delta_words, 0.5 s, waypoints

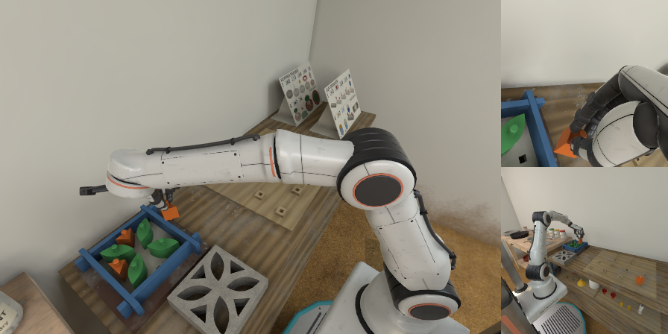R -258 540 504, 0 100 10, -13 -10 99, 4, tips 21 52 176, 34 76 178, 8 79 178, -14 61 79, -31 60 72. Base. Camera 736, 0 63 78, 100 -1 0

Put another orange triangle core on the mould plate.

R left 39 down 16 near 25 cw 1 close 4t502512496i499494497m500494497r499500500l501499500 B500500500
